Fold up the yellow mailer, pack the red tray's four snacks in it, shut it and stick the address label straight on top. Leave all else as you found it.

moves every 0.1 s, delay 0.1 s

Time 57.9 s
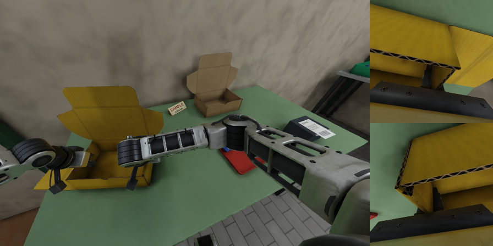C542 R465615322498587549400500496009e537562308 L404618317499592540400500496003e373552233 E488541

hold
R500500500500500500500
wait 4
R500506500
R502516499
R503520499499500500500
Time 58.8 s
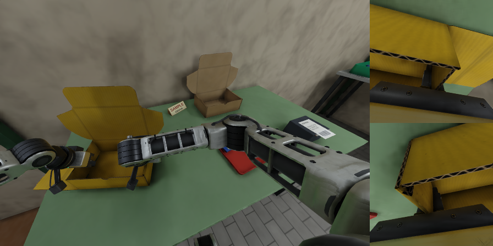C542 R465615322498587549400500496009e537563308 L404618317499592540400500496003e373552233 E488541

R504522499
hold
R504523499
R505524499
R505525499
R505526499
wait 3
R505527499499500500510
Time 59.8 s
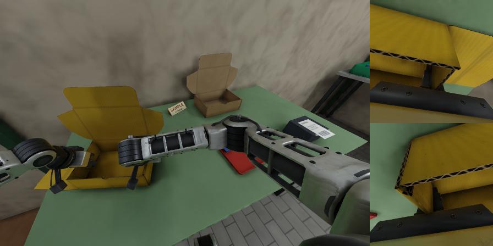C542 R465615323498587549400500496009e537563308 L404618318499592540400500496003e373552234 E488541

R505527499499500500504
R505524500
hold
hold
hold
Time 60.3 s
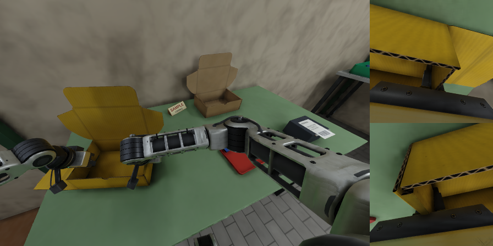C542 R465617322497589545400498496013e537564308 L404618318499592540400500496003e373552233 E488541

hold
L500501501
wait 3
R502512505504499498487 L499502501500500500511
R500504508503499498500 L500499500
R498502509 L500485493
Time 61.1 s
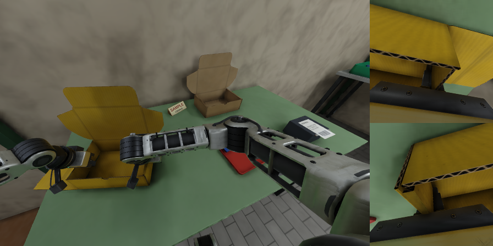C542 R465617321498590543400500496009e537564308 L404618318498592540400500496011e373552233 E488541

L500468486499500500500
L498458481
L492459483498500499500
L475472493494500499500
L458488502490500499500
